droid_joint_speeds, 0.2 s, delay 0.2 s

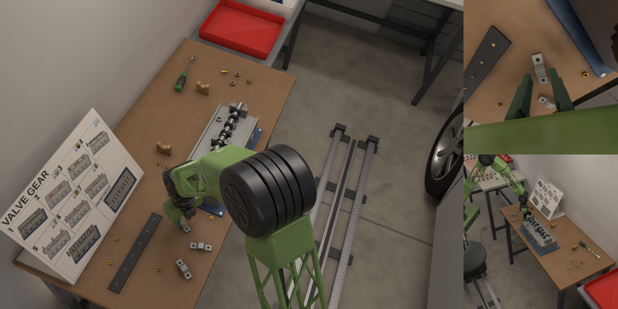R joints -8 32 117 0 32 -7, 734 95 33, 0 0 -100, 26 -97 0, 32. Torso joints 548. Base. Camera 194 300 1205, 50 -31 -81, -40 -91 11

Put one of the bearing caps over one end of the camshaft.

[0.00, 0.02, 0.01, 0.00, -0.02, 0.00, 0.93, 0.000, 0.000, 0.000, 0.00]
